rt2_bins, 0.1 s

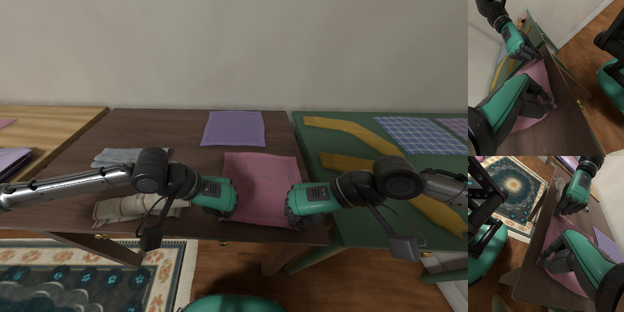R 352 -136 792, -4 0 -100, 16 99 -1, 0, tips 15 38 125, 16 53 126, 6 44 63, -10 41 57, -22 41 52. L 367 45 796, 11 -2 -99, -6 100 -2, 0, tips 16 -37 125, 19 -53 126, 7 -45 63, -10 -42 56, -22 -42 51. Base. Head 3 32. Camera 196 5 1191, 69 4 -72, 5 -100 -1

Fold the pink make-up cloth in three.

0 129 127 130 129 131 129 255 128 128 128 128 128 128 128 128 128 127 130 127 128 128 128 128 129 131 128 131 127 255 128 128 128 128 128 128 128 128 128 128 128 128 128 128 128 128 128 128 128 128
